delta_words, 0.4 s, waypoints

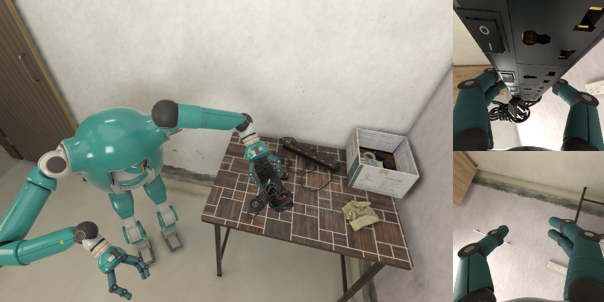R -292 866 291, 70 53 -49, 32 38 87, 66, tips 0 -42 146, 12 41 147, -12 41 147. L 162 711 606, 42 64 -65, 91 -34 25, 62, tips 0 39 145, 12 -39 147, -12 -39 146. Camera 972, 0 68 73, 100 0 0

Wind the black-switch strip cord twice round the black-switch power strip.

R left 1 up 1 open 1t500500500i500500500m500501500 L left 19 down 42 away 27 cw 11 tipleft 13 close 15t500469491i500526494m500524495
